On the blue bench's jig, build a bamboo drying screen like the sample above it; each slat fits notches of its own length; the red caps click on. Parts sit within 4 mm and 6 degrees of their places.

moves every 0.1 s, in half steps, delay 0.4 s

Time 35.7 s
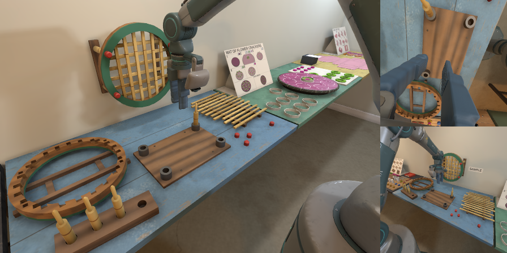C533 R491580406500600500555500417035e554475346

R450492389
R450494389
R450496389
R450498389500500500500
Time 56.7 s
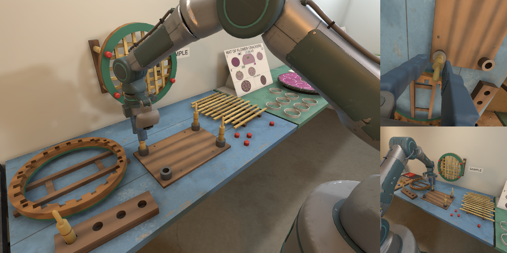C533 R454607394500600500555500417035e527500350

R491444463
R482448429
R472456400
R469464387
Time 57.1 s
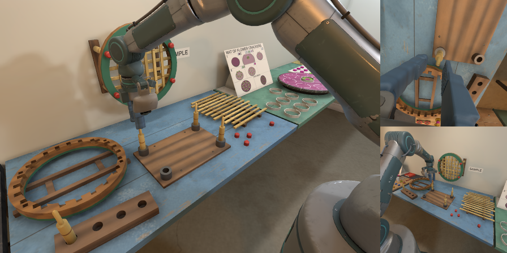C533 R454592394500600500555500417035e530495348

R468472384
R466476383
R468480381
R466484380
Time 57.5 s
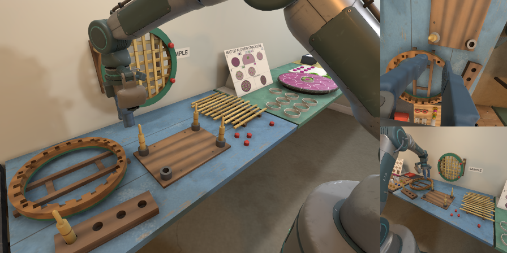C533 R450582380500600500555500417035e531489339

R466488380
R466492380
R467498381
R467504381
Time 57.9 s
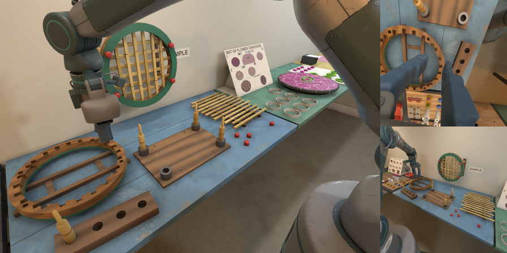C533 R442578355500600501555501417035e529486327

R470512392
R476522413
R485530442
R496528473
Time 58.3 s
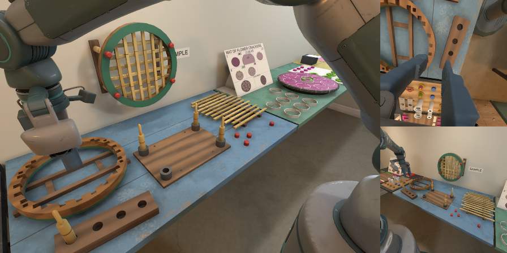C533 R433577325500600501555500417035e525487316

R502520494
hold
hold
hold
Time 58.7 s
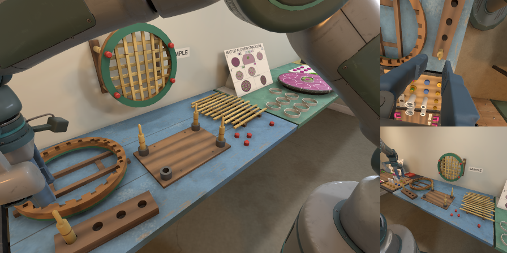C533 R428583309500600500555500417035e520492308

hold
R503506499
R503520499
R503542499
R503560499
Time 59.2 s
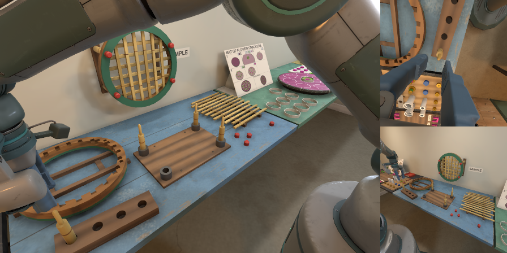C533 R428584309500600500555500417035e520493307

R504572498
R504574498
R503568499
R504558501
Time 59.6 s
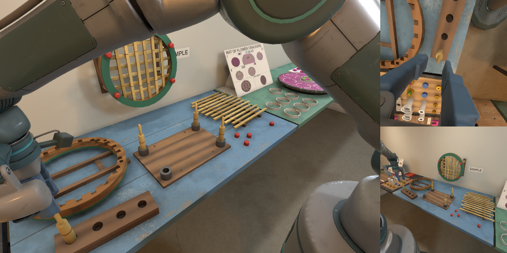C533 R428591309500600500555500417035e519495307

R503544502
R501528503
R501514503
hold
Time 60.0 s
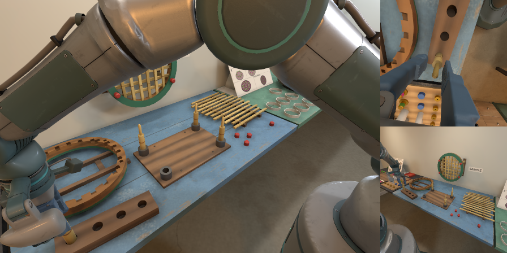C533 R428607309500600500555500417035e514500307

hold
R503496499500500500475
R503496499
hold
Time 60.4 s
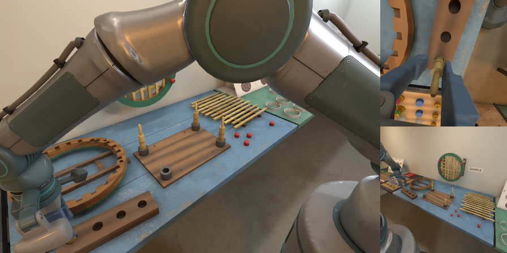C533 R428613309500600500555500417035e512504308

hold
hold
hold
hold
